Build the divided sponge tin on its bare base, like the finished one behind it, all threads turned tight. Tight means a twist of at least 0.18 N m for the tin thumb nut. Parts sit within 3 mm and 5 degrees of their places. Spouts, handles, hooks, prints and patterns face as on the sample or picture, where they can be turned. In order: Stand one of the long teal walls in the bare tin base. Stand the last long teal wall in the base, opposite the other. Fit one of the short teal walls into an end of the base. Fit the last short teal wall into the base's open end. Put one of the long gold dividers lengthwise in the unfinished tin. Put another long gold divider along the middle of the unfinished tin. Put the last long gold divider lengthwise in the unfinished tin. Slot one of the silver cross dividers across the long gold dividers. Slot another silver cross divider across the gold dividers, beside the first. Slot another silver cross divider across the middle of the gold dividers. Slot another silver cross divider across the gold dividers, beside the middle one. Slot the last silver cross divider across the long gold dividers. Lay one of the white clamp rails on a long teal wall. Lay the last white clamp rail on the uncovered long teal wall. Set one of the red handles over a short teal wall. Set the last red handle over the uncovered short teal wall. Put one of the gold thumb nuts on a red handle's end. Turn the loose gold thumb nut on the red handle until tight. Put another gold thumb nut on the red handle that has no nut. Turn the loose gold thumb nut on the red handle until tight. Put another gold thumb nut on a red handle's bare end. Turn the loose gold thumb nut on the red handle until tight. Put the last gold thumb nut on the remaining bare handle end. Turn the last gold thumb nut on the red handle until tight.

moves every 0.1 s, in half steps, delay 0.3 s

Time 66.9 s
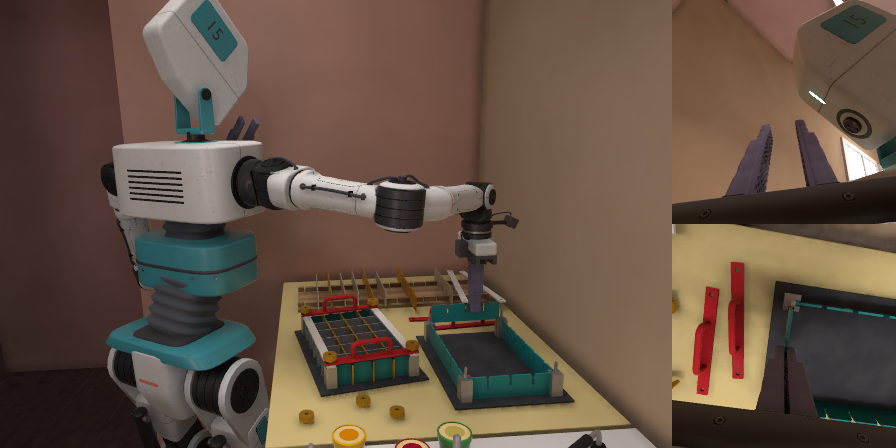C512 R578618527500600500508500400002e529544472 L445506585550426456424486436030e363613604

R500512500
R500512500
R500510500
R500510500
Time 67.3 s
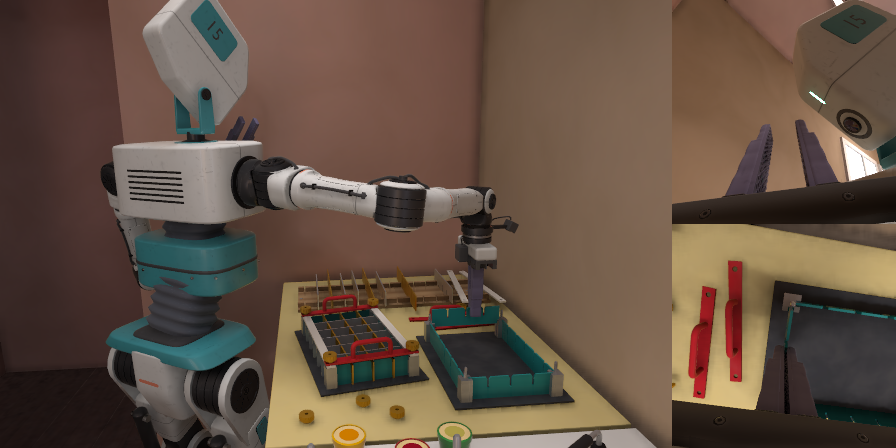C512 R578621527500600500508500400002e529544472 L445506585550426456424486436030e363613604

R500510500
R500510500
R500510500
R500512500
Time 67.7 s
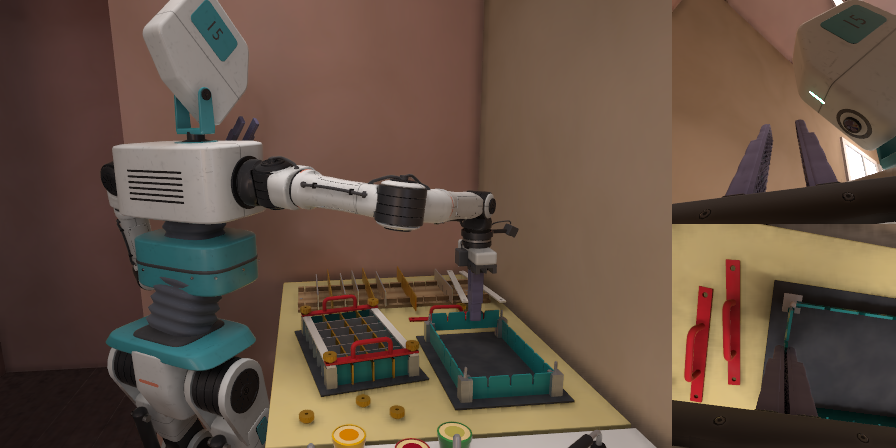C512 R579623527500600500508500400002e529544472 L445506585550426456424486436030e363613604

R500512500
R500510500
R500510500
R500510500
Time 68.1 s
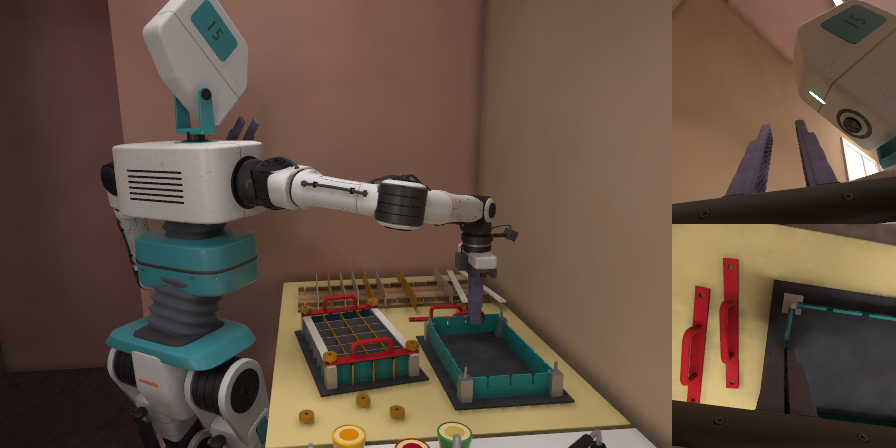C512 R579626527500600500508500400002e529544472 L445506585550426456424486436030e363613604

R500508500
hold
hold
R500502500500500500518
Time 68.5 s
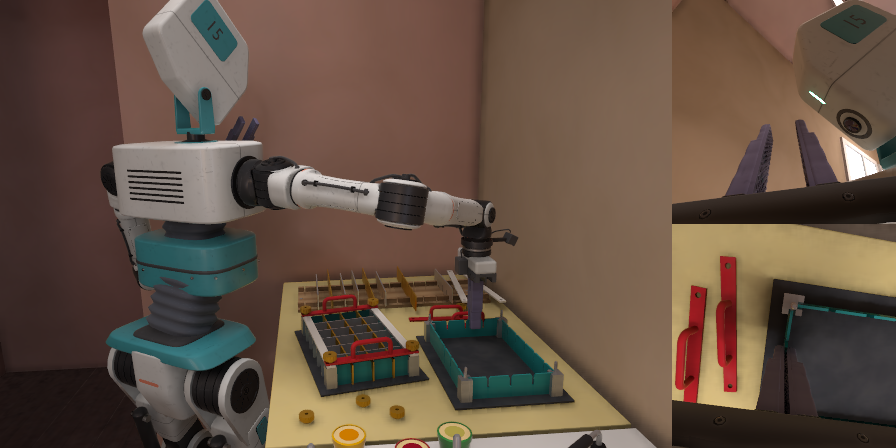C512 R578628527500600500508500400002e530543473 L445506585550426456424486436030e363613604

hold
hold
hold
R500496500
R500480500e495508495
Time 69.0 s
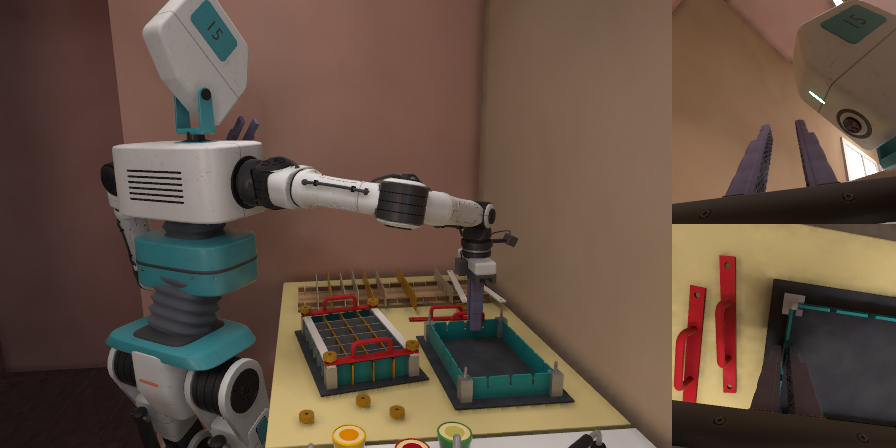C512 R578628527500600500508500400020e530543473 L445506585550426456424486436030e363613604

R499462504500498500500
R494452517500486500500
R488450530500474500500
R480460547500468500500
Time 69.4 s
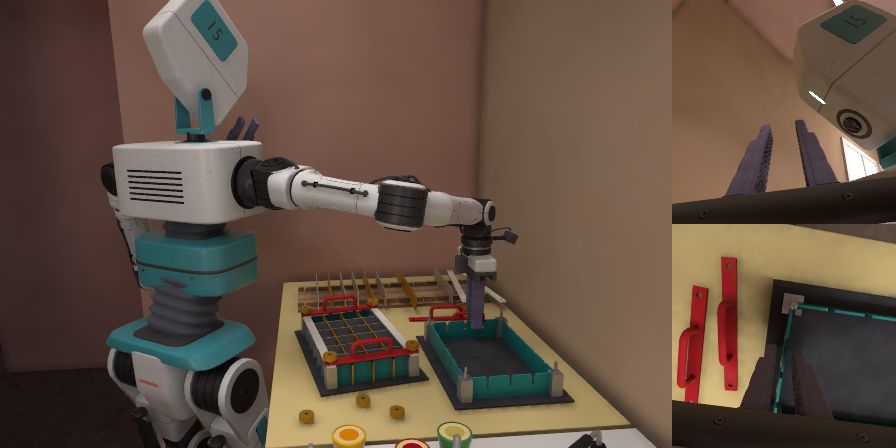C512 R578624528500600500508500400020e529544472 L445506585550426456424486437030e363613605

R476474560500466502500
R476486567500464502500
R476490569500464500500
R474492566500464500500
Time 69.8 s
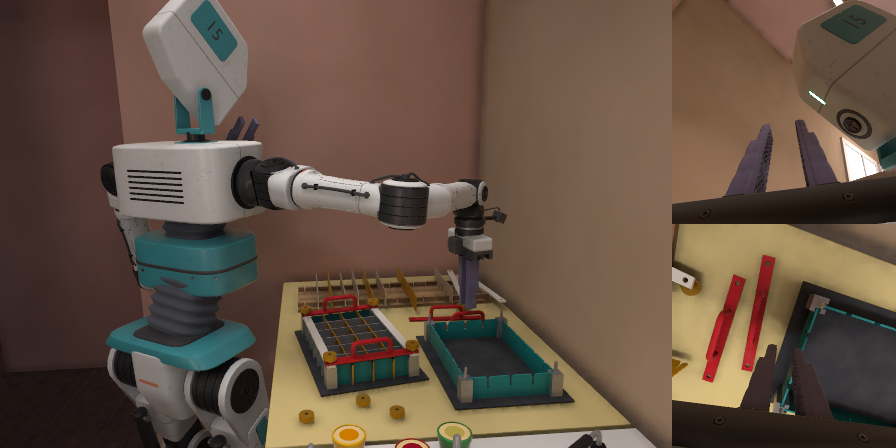C512 R575616537500600500530500405020e532543476 L445506585550425456424486437030e363613605

R472496566500464500500
R474498568502464500500
R474498568502464500500
R474498568500464500500
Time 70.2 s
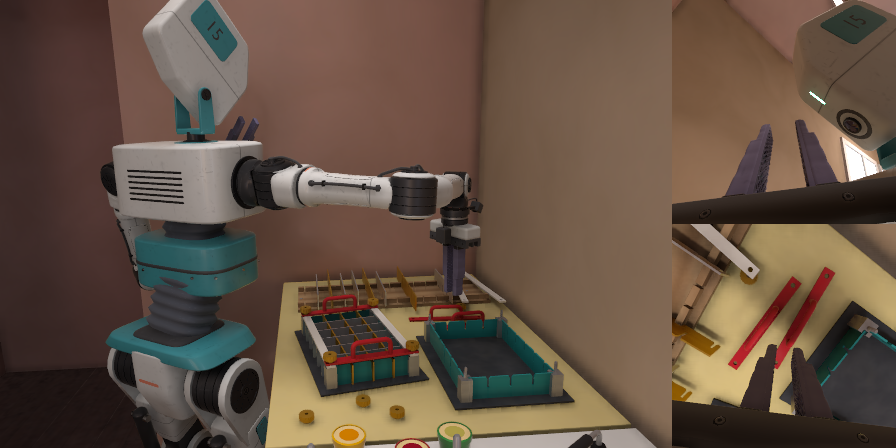C512 R569614552500600500555500417020e537541484 L445506585550425456424486437030e363613605

R474500566500466500500
R474500566500466500500e516484554
R474500566502464500500e515482556
R476500569502464500500
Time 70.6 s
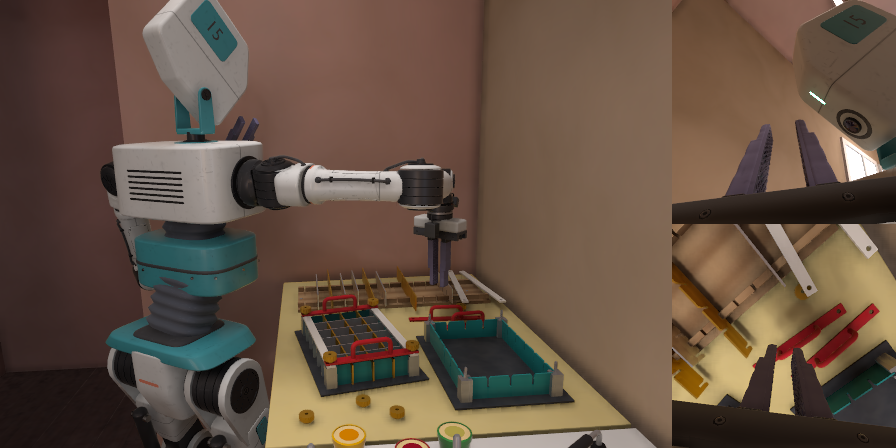C512 R563614567500600500576500435020e542538495 L445506585550425456424486436030e363613605

R474500568500464500500
R474502568500464500500
R474502566502466500500
R474502566502466500500
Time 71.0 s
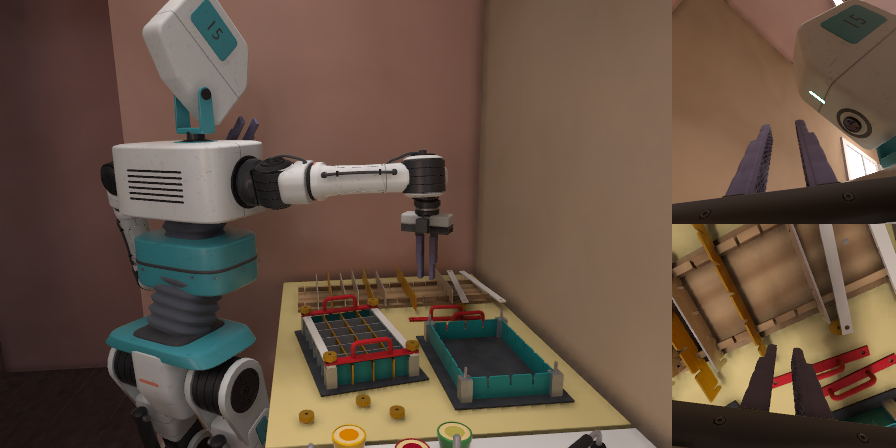C512 R558614582500600500591500458020e545535509 L445506585550425456424486436030e363613604

R474504566500464500500
R474508568500464500500
R477512563502466500500
R483520545502472500500e495500546
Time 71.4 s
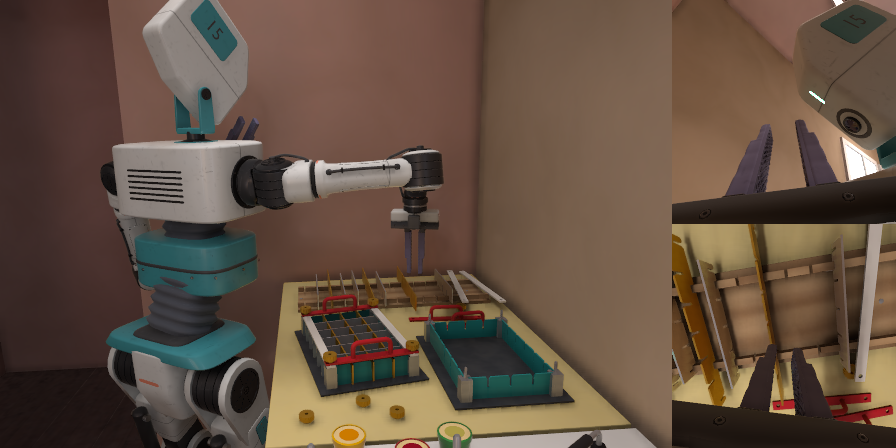C512 R552614596500600500599500484020e546534523 L445506585550425456424486436030e363613604

R491524527500480500500
R496516511500488500500
hold
hold
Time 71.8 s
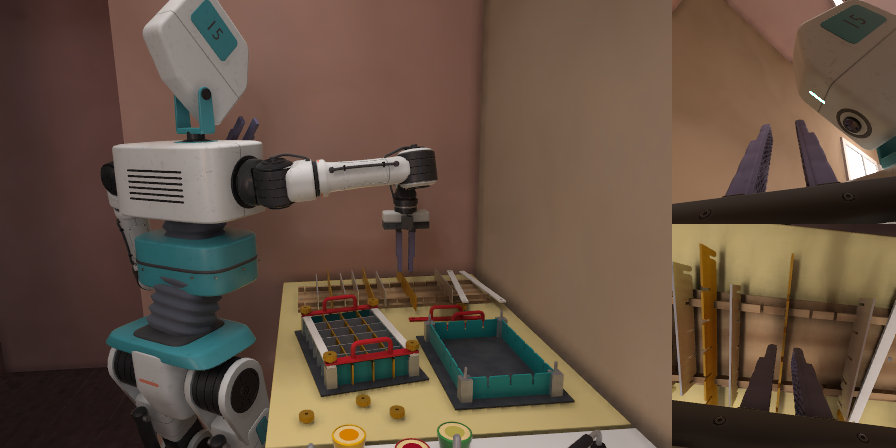C512 R548618607500600499600500505020e545534534 L445506585550425456424486436030e363613604

hold
hold
R502512500
R502524500502502498500
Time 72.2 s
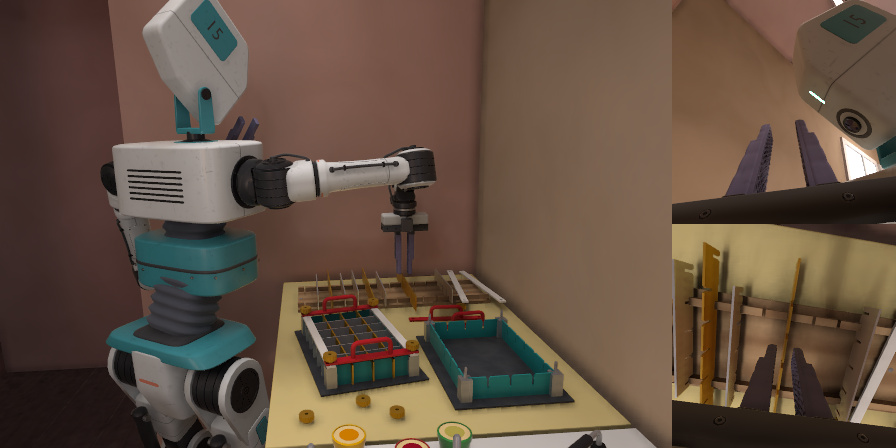C512 R548619607499600500600501507020e545535534 L445506585550426456424486436030e363612604

R500532500
R500532500
R500526500
R500516500
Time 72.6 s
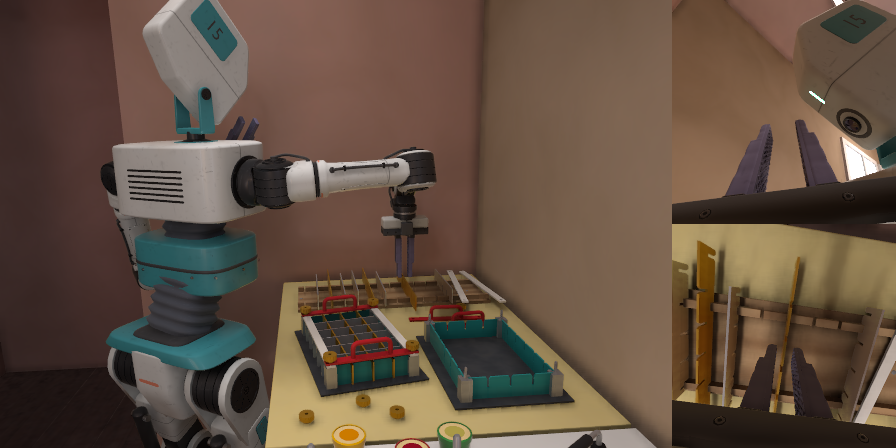C512 R548623607500600501600500506020e545536534 L445506585550426456424486436030e363612604

R500508500
hold
hold
R500500500500500500480
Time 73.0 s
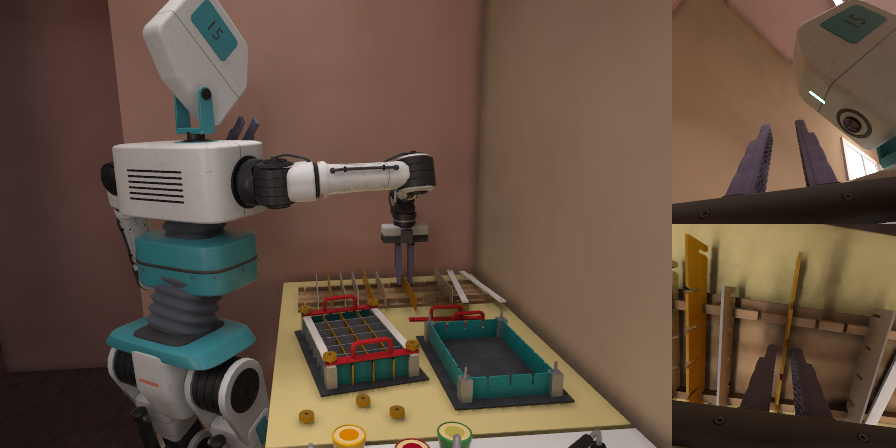C512 R548627607500600501600500506020e545538535 L445506585550426456424486436030e363612604

hold
hold
hold
hold
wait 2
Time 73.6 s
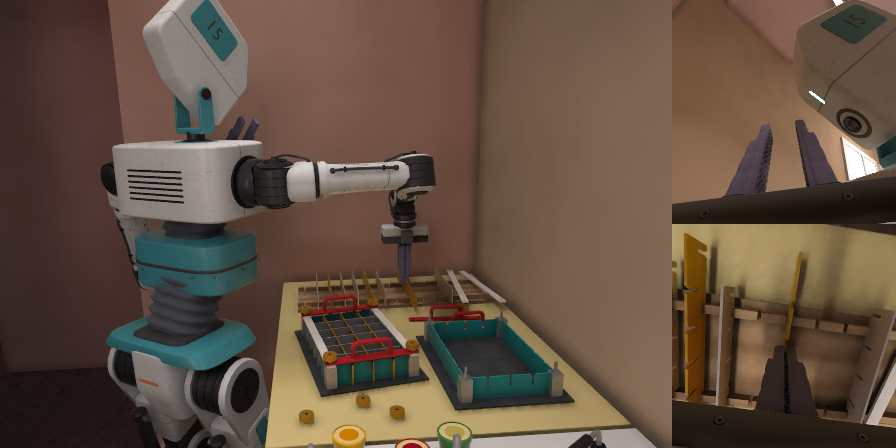C512 R548627607500600501600500506002e545538535 L445506585550426456424486436030e363612604

hold
R500478500
R500456498
R505438487
R511432467
R522448439
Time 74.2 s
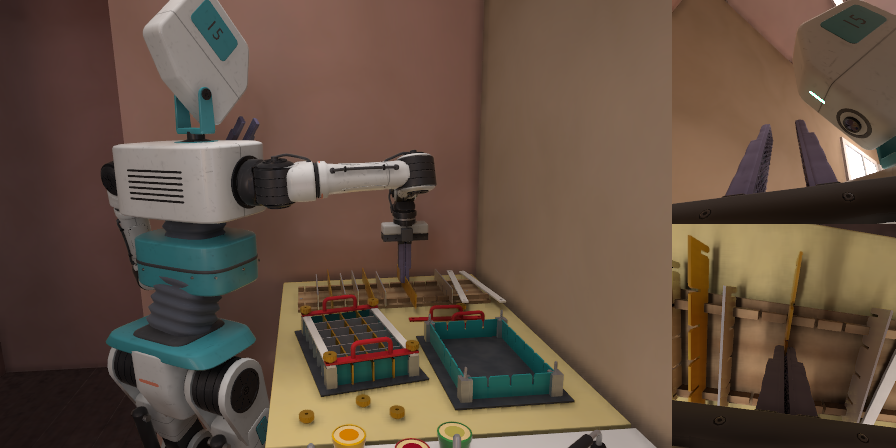C512 R548623607500600501600500506002e545536534 L445506585550425456424486437030e363612604

R532472413
R537488399
R537494397
R535496399
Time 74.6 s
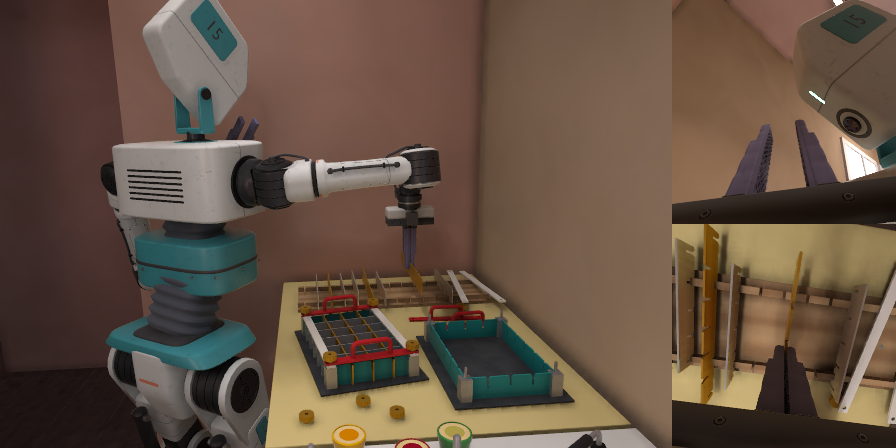C512 R553612594500600501600500506002e546534519 L445506585550425456424486437030e363612604

R535498399
R537500399
R537500397
R537500397
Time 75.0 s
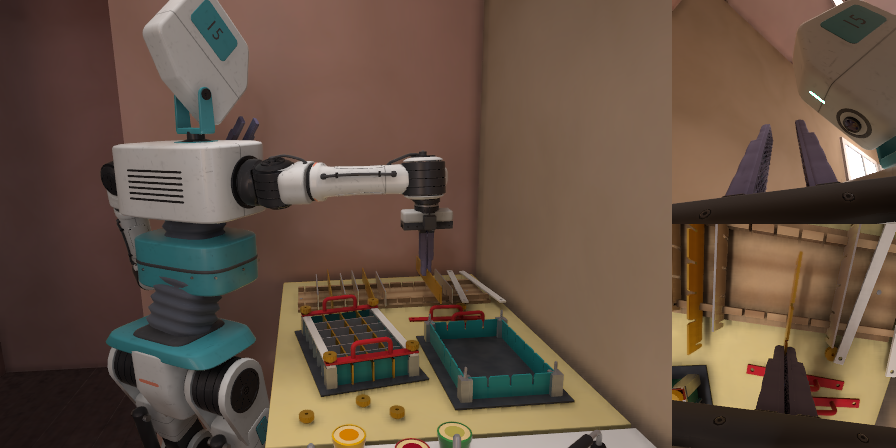C512 R561611572500600501600500506002e543537498 L445506585550426456424486437030e363612604

R537500399
R537500399498498500500e461524439
R537500399
R535500399
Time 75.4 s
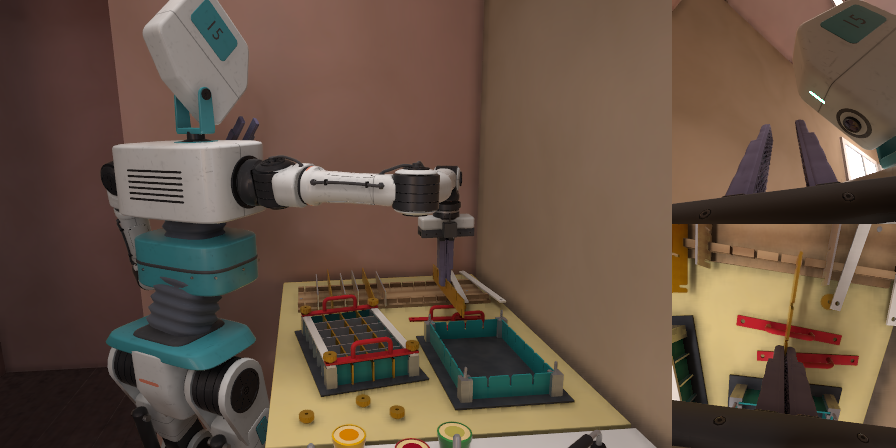C512 R569611550500600501600500506002e536541481 L445506585550426456424486437030e363612604

R537502397
R537504397e465518462
R537504399
R534508405
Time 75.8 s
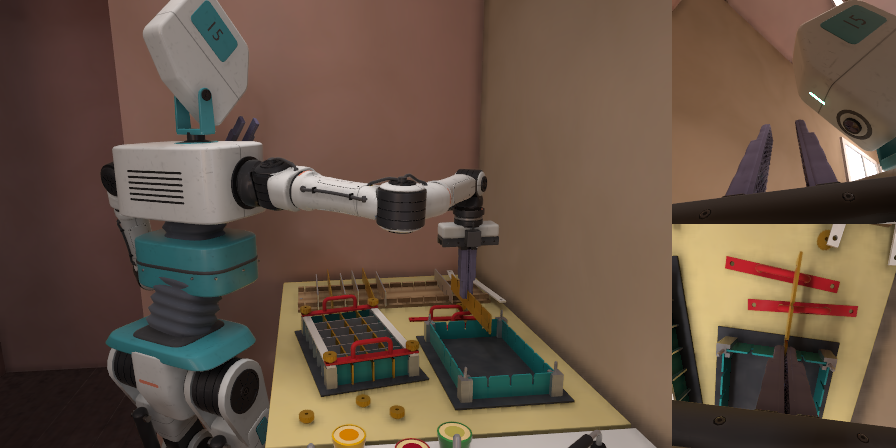C512 R577611527500600501600500507002e527545470 L445506585550426456424486437030e363613605

R530512414
R523516437
R514520462
R506514483
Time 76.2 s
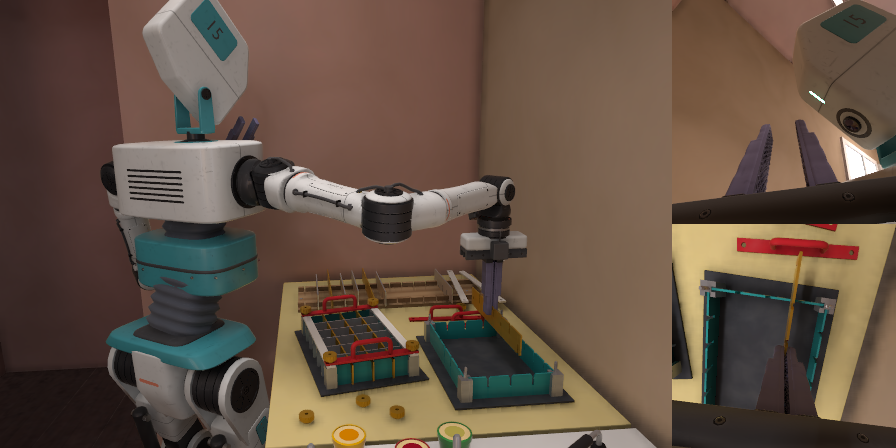C512 R584613507500600501600500507002e522547464 L445506585550426456424486436030e362612604

hold
hold
hold
R502500500
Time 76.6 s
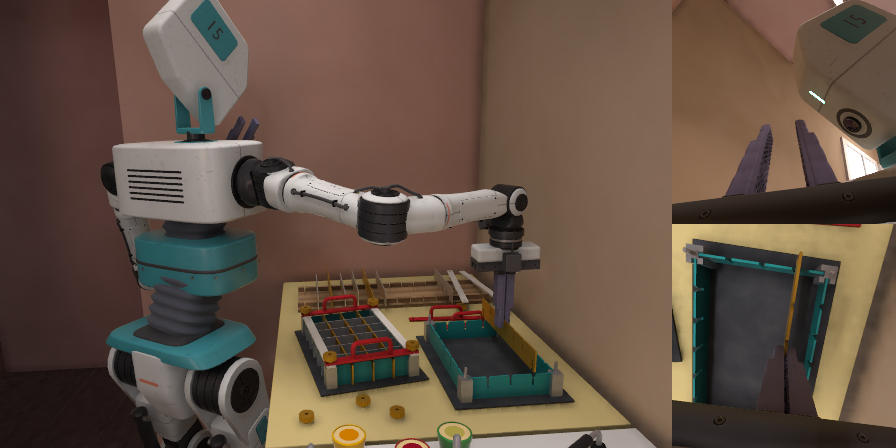C512 R586616501500600501600500507002e521547463 L445506585550426456424486436030e363612604

R502502500
R500504500500498500500
R500506500
R500510500e502510502
R500510502e502508502
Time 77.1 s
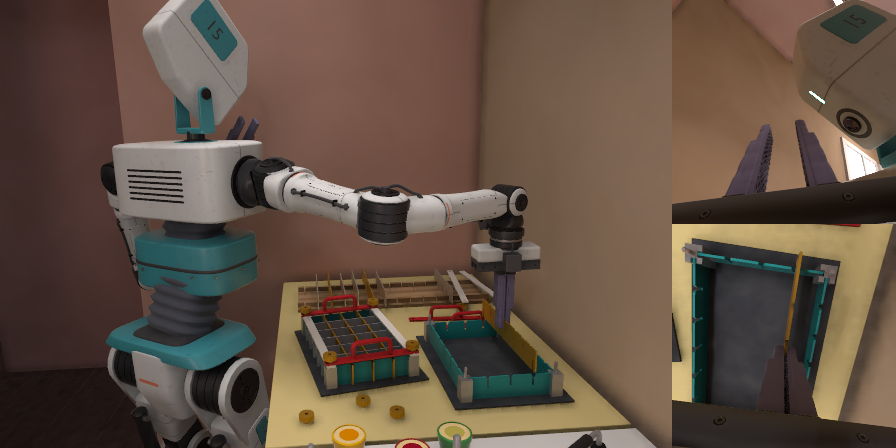C512 R586616501500600501600500507002e521547464 L445506585550426456424486436030e363612604

R500510500
R500510500
R500510500
R500510500
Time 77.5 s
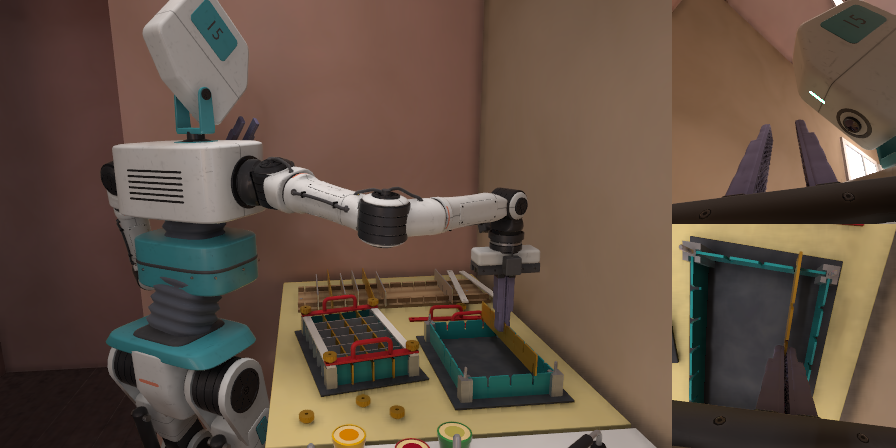C512 R586618502500600501600500508002e521548464 L445506585550426456424486436030e363612604

R500512500
R500512500
R500510500
R500510500
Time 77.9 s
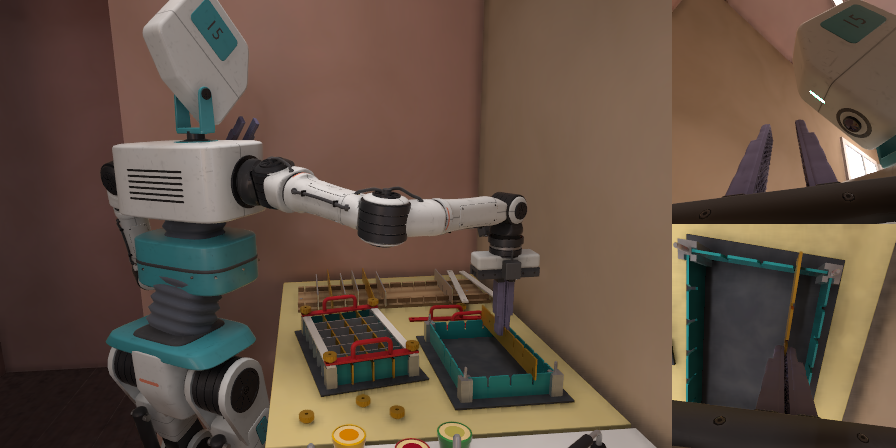C512 R586621501500600501600500508002e521548464 L445506585550426456424486436030e363612604

R500510500
R500510500
R500510500
R500510500
